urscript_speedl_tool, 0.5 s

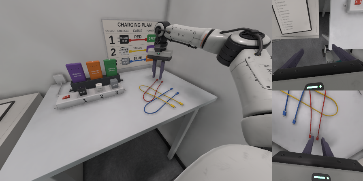R 139 257 547, 5 100 8, -86 0 51, 33. L -413 154 43, 0 100 0, 85 0 53, 128. Base. Head -32 34. Camera 289, 0 56 83, 100 0 0

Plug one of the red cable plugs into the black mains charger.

speedl(in_tool([0.004, -0.002, 0.038, 0.01, 0.01, 0.01]), a=5) # right
rq_move(211) # right
speedl(in_tool([0.000, 0.000, 0.000, 0.00, 0.00, 0.00]), a=5) # left
rq_move(0) # left
set_base([0.000, 0.000, 0.000])
set_head([0.00, 0.00])
